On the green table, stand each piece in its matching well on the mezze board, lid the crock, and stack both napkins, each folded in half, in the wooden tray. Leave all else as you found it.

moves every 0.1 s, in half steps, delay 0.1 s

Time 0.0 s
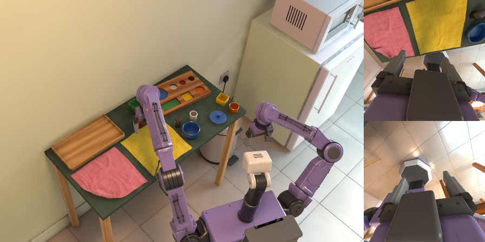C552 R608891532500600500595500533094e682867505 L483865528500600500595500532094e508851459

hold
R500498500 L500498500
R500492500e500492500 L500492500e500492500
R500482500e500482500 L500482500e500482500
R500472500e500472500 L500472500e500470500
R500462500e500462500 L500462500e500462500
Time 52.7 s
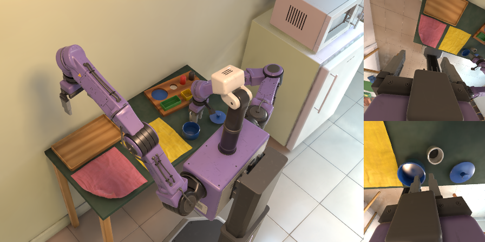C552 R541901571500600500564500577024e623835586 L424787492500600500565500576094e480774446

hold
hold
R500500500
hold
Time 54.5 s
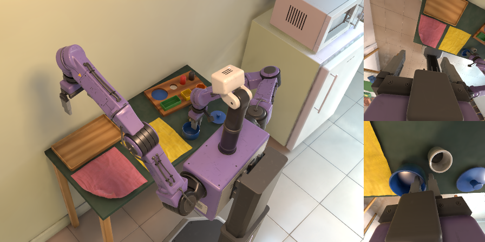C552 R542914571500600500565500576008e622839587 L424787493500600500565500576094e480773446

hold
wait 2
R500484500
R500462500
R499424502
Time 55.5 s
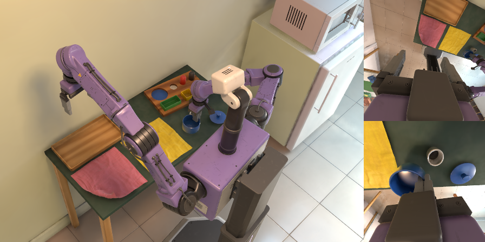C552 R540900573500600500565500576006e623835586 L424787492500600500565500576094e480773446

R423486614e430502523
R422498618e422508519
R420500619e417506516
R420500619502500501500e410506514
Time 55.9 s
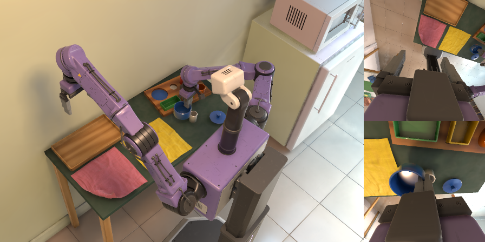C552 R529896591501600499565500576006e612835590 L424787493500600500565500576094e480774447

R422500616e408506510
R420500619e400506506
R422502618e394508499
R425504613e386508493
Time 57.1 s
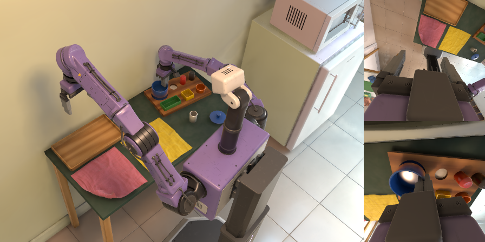C552 R502905632500600500565500576006e573841589 L424787493500600500565500576094e480773446

hold
hold
hold
hold
R499506498
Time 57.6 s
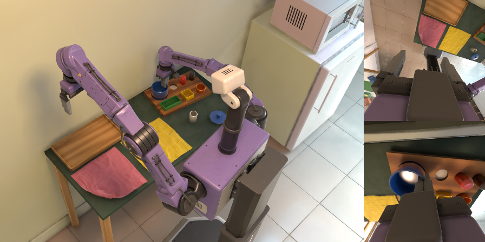C552 R502905632500600500565500576006e573841589 L424787493500600500565500576094e480773446

R499512498501500502500
R501520498
R501522498
R501522498
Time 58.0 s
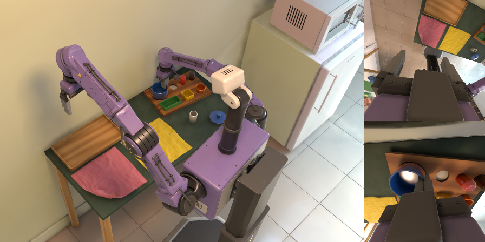C552 R502908632500600500565500576006e573842589 L424787493500600500565500576094e480773446

R499518498
R500512500
R500506500500500500511
R500502500
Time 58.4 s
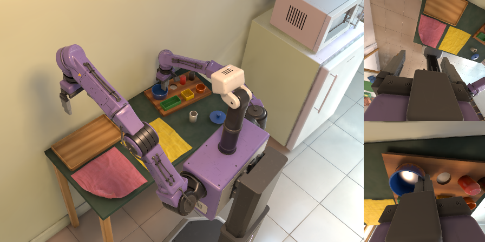C552 R502911632500600500565500576008e573843589 L424787493500600500565500576094e480773446

hold
hold
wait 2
R500486500
R501470498
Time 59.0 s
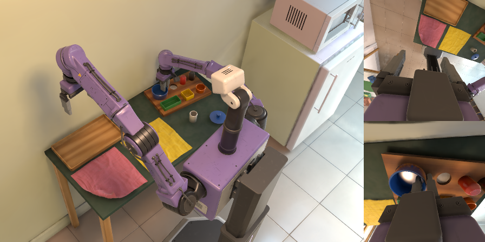C552 R502911632500600500565500576017e573843589 L424787493500600500565500576094e480773446

R508444490e525484508
R519430478e545478513
R539442452
R561470428500500500540
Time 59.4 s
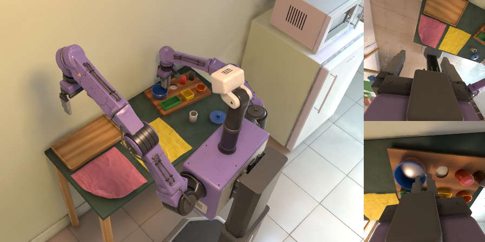C552 R503902630499600500565500576017e576841590 L424787493500600500565500576094e480773446

R574494407500500500540
R581504402498500499527
R583506399498500499500e605496499
R583508399e597500492
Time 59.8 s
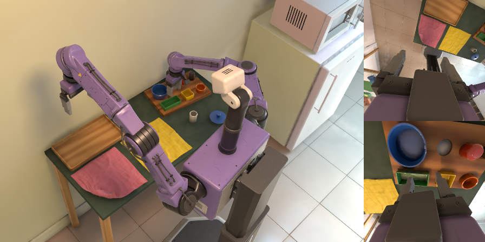C552 R515900615499600501565500576058e594837592 L424787493500600500565500576094e480773446

R582508397e594502487
R581508400
R579508402
R573508410
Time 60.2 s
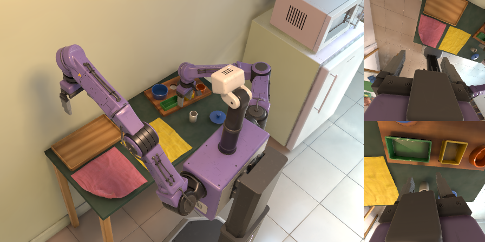C552 R529901598499600501565500576058e610837590 L424787493500600500565500576094e480773446

R559504426
R542504447
R523502469
hold
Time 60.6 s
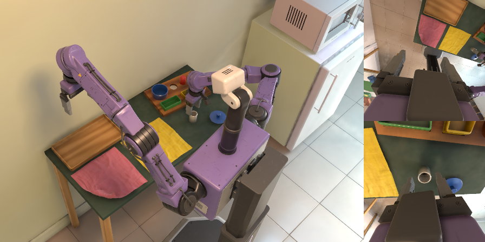C552 R538902587499600501565500576058e621836587 L424787492500600500565500576094e480773446

hold
R502502499
hold
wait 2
R500512500
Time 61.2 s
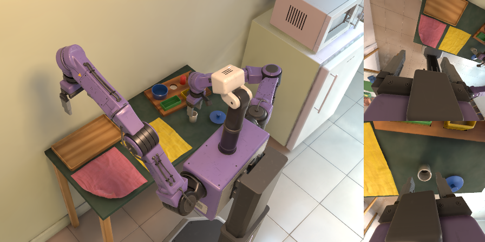C552 R539902586500600500565500576058e622836587 L424787493500600500565500576094e480773446

R502526499
R502544499
R502554501
R501554502
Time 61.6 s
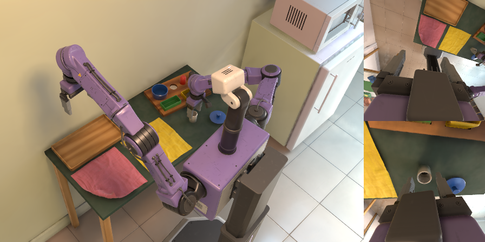C552 R539907586500600500565500576058e622837587 L424787493500600500565500576094e480773446

R500546500
R498528499
R499516498
R500506500
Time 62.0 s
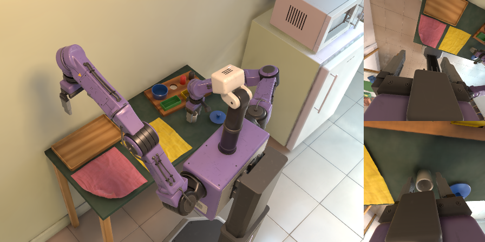C552 R539914586500600500565500576058e620838587 L424787493500600500565500576094e480773446

hold
hold
R500498500500500500460
R500498500500500500460
R500498500500500500460
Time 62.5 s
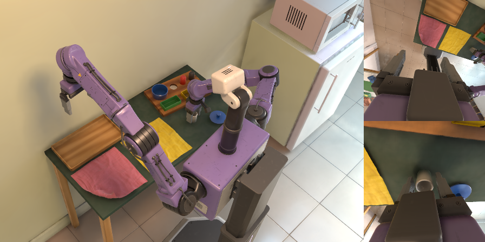C552 R539915586500600500565500576053e620839587 L424787493500600500565500576094e480773446

R500500500500500500490
R500500500500500500490
R500500500500500500490
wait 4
R500484500
R500464500
R499430504
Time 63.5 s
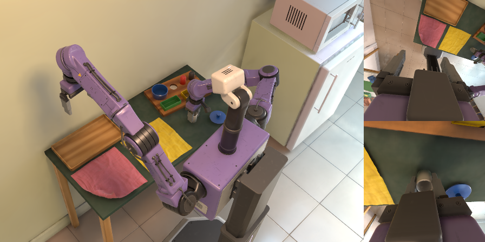C552 R539914586500600500565500576039e620838587 L424787493500600500565500576094e480773446

R495408512e508486498
R479414539500490500500e490490503
R465440570499480498500
R452472600499470498500
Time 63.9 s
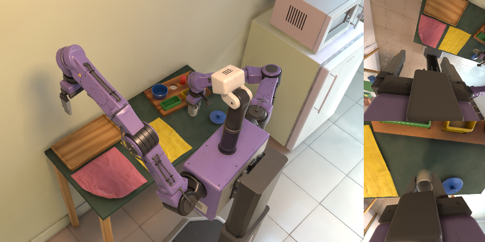C552 R538901588500600500564500577039e621836587 L424787492500600500565500576094e480774446

R444492616500466500500
R442498621502464501500
R440500624502464501500e420508517
R440500624502464501500e412512513
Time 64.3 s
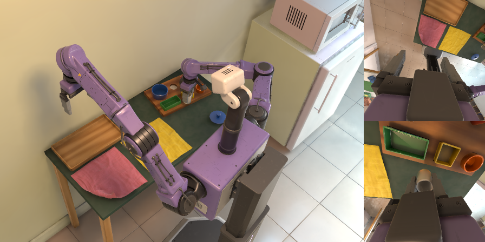C552 R530898606500600499549501587039e611836590 L424787493500600500565500576094e480773446

R440502624502466499500e405516509
R441502619502466501500
R445506612502468501500
R459518586502474501500
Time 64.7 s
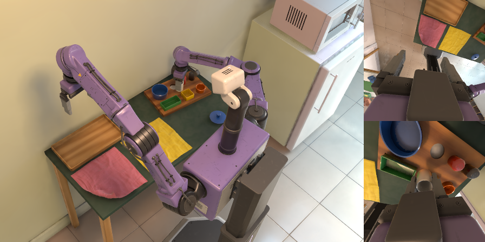C552 R520898626500600499530501595039e596838592 L424787493500600500565500576094e480773446

R474534557502484499500
R489544528
R497544513
R499530504
